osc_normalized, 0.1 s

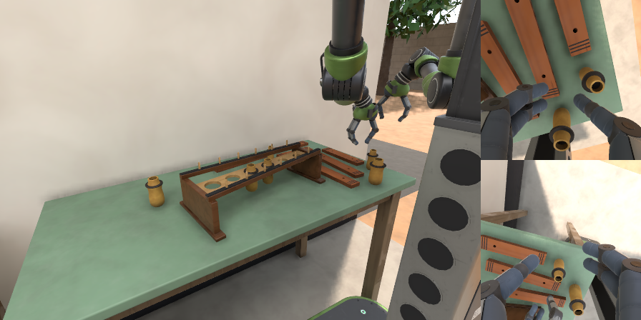R 380 -435 207, 0 1 -100, -92 -38 0, 55, tips 0 -36 145, 12 35 147, -12 36 147. L 369 -251 136, 0 1 -100, -42 -91 -1, 32, tips 0 25 146, 12 -24 147, -12 -24 147. Base. Camera -305 623 475, 84 -40 -38, -45 -89 -4

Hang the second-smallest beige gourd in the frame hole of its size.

[0.000, 0.000, 0.000, 0.000, 0.000, 0.000, 0.11, 0.000, 0.000, 0.000, 0.000, 0.000, 0.000, 0.000, 0.000, 0.000, -0.022, -0.064, -0.005, 0.003, -0.005, -0.027, 0.49, 0.000, 0.000, 0.000, 0.000, 0.000, 0.000, 0.000, 0.000, 0.000, 0.000, 0.000, 0.000]
